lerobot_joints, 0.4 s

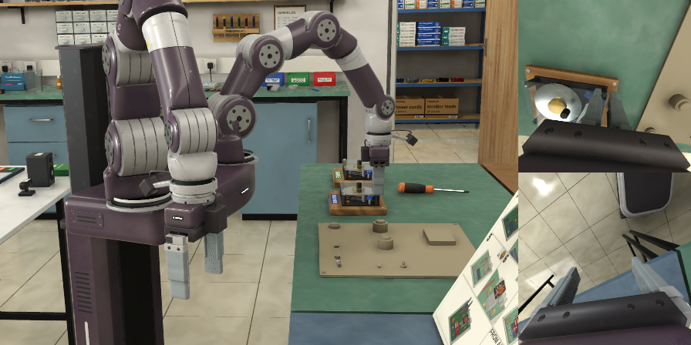R joints 41 1 30 114 0 34 -41, 285 -381 139, 0 0 -100, 0 100 0, 94. L joints 50 31 28 85 0 36 149, 335 512 58, 0 0 -100, 31 -95 0, 15. Torso joints 678. Base. Camera 770 -1222 529, -40 89 -23, 91 41 -2
{"right_j1.pos": 40.7, "right_j2.pos": 1.4, "right_j3.pos": 30.3, "right_j4.pos": 114.5, "right_j5.pos": 0.0, "right_j6.pos": 33.9, "right_j7.pos": -40.7, "right_grip.pos": 100, "left_j1.pos": 49.7, "left_j2.pos": 31.2, "left_j3.pos": 27.7, "left_j4.pos": 85.2, "left_j5.pos": 0.1, "left_j6.pos": 35.9, "left_j7.pos": 148.5, "left_grip.pos": 16, "t1.pos": 677.6, "forward.pos": 0.0, "left.pos": 0.0, "turn_left.pos": 0.0}

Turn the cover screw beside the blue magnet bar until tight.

{"right_j1.pos": 40.7, "right_j2.pos": 1.4, "right_j3.pos": 30.3, "right_j4.pos": 114.5, "right_j5.pos": 0.0, "right_j6.pos": 33.9, "right_j7.pos": -40.7, "right_grip.pos": 100, "left_j1.pos": 49.6, "left_j2.pos": 31.2, "left_j3.pos": 27.7, "left_j4.pos": 85.1, "left_j5.pos": -0.2, "left_j6.pos": 35.8, "left_j7.pos": 166.6, "left_grip.pos": 0, "t1.pos": 677.6, "forward.pos": 0.0, "left.pos": 0.0, "turn_left.pos": 0.0}
